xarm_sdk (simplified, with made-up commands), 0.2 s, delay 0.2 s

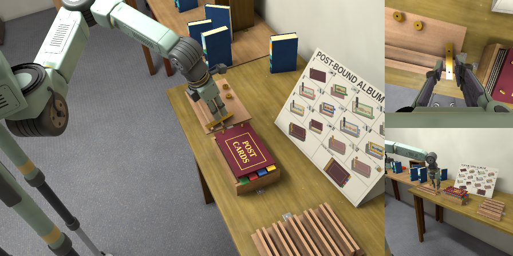R 675 -80 63, 26 -1 -97, -2 -100 0, 27. Camera 281 -781 817, 28 65 -71, 84 -53 -15
arm.set_servo_cartesian([675.0, -79.5, 62.8, 179.9, -15.2, -1.0])
arm.set_gripper_position(191)

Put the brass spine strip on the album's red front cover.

arm.set_servo_cartesian([674.1, -79.3, 35.1, 179.8, -15.2, -0.8])
